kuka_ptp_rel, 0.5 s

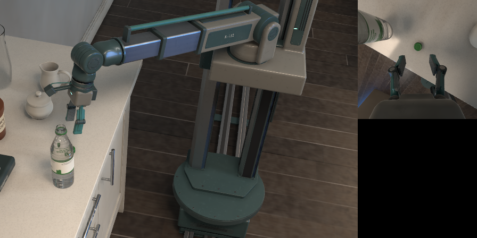R joints 41 98 139 122 0 -86 -167, 624 -501 107, 16 -14 -98, -81 -58 -5, 57. Torso joints 652. Camera 1866 -104 1220, -77 -5 -64, -15 98 10

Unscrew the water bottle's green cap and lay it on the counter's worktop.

PTP_REL {A1 -0.08, A2 2.23, A3 -27.7, A4 -27.5, A5 -0.28, A6 8.69, A7 0.05}
